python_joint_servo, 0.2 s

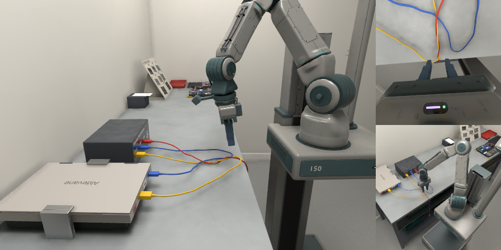R joints -37 -32 -109 133 -36 51 47, 105 -316 92, 1 15 -99, -100 5 0, 34. Torso joints 533. Base. Camera 841 -433 398, -94 -2 -33, -1 100 -3
arm.servo_j([-0.653, -0.563, -1.898, 2.315, -0.628, 0.893, 0.822])
arm.gripper.move(0.034)
torso.move(0.533)
base.move(0.000, 0.000, 0.000)

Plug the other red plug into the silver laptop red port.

arm.servo_j([-0.617, -0.533, -1.871, 2.417, -0.611, 0.835, 0.843])
